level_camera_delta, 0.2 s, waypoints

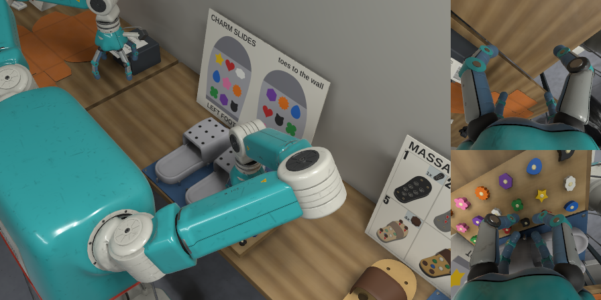R 43 1030 803, 0 100 -1, -90 0 44, 33, tips 0 -23 123, 23 0 123, 0 23 123, -23 0 123. L -310 918 1188, -1 100 0, 67 0 -75, 109, tips 0 61 123, 61 0 123, 0 -61 123, -61 0 123. Base. Camera 1075, -1 73 69, 100 1 0

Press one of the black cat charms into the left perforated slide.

R500503500500500500497t500502499i498500499m500497499r504500498 L500500500500500500499t500500500i500500500m500500500r500500500 B500500500
